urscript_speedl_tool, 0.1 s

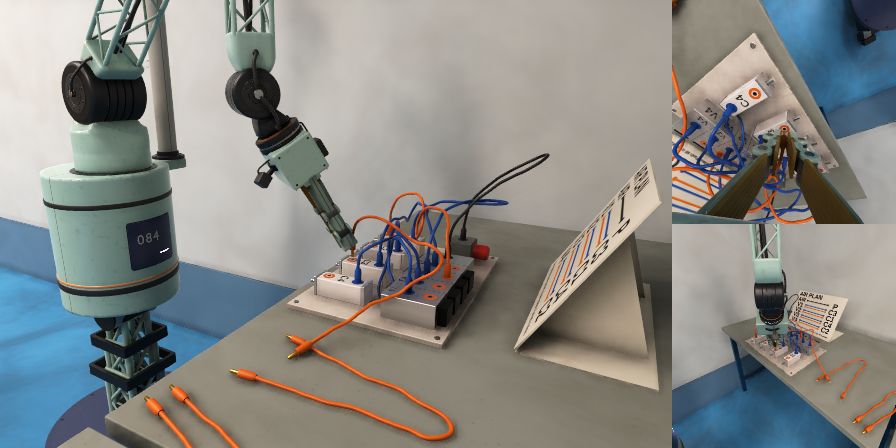R 17 307 938, 49 85 20, -37 0 93, 11. Base. Camera 1208, 0 29 96, 100 0 0

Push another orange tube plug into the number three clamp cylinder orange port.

speedl(in_tool([0.023, 0.001, 0.055, 0.00, 0.00, 0.00]), a=5)
rq_move(255)
set_base([0.000, 0.000, 0.00])
